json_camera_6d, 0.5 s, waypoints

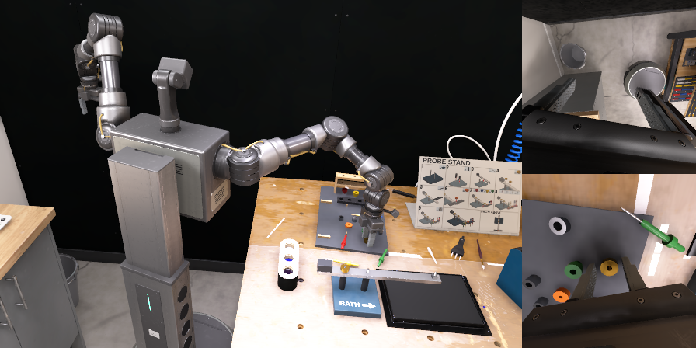R 418 257 1644, -3 86 51, 17 51 -84, 44. L -731 -267 1850, -2 86 51, 92 22 -32, 110. Base. Camera 1083, 2 -86 -51
{"right": {"position": [0.418, 0.257, 1.644], "rotation": [0.985, -0.065, 0.159, 0.170, 0.508, -0.844], "gripper": 0.044}, "left": {"position": [-0.731, -0.267, 1.850], "rotation": [0.391, -0.464, 0.795, 0.920, 0.220, -0.324], "gripper": 0.110}, "base": [0.000, 0.000, 0.000]}

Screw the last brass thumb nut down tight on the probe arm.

{"right": {"position": [0.418, 0.257, 1.644], "rotation": [0.985, -0.066, 0.160, 0.171, 0.504, -0.847], "gripper": 0.024}, "left": {"position": [-0.732, -0.267, 1.850], "rotation": [0.391, -0.465, 0.795, 0.920, 0.220, -0.324], "gripper": 0.110}, "base": [0.000, 0.000, 0.000]}
